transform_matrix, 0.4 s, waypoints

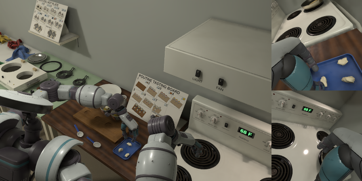R 341 -639 327, -1 0 -100, 63 -78 0, 119, tips 21 -14 152, 30 130 154, 6 130 155. L 565 -264 66, -11 1 -99, 8 100 0, 16, tips 21 -32 153, 23 -84 155, 9 -54 92. Camera -456 -780 1248, 74 34 -58, 41 -91 -1
right matrix: 0.778 0.628 -0.007 0.341 0.628 -0.778 -0.002 -0.639 -0.006 -0.003 -1.000 0.327; gripper: 0.119; thumb: 0.021 -0.014 0.152; index: 0.030 0.130 0.154; middle: 0.006 0.130 0.155
left matrix: -0.991 0.080 -0.110 0.565 0.080 0.997 0.008 -0.264 0.111 -0.001 -0.994 0.066; gripper: 0.016; thumb: 0.021 -0.032 0.153; index: 0.023 -0.084 0.155; middle: 0.009 -0.054 0.092

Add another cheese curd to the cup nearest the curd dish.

right matrix: 0.778 0.628 -0.007 0.341 0.628 -0.778 -0.003 -0.639 -0.007 -0.002 -1.000 0.327
left matrix: -0.894 -0.435 -0.108 0.565 -0.432 0.900 -0.049 -0.263 0.118 0.003 -0.993 0.070
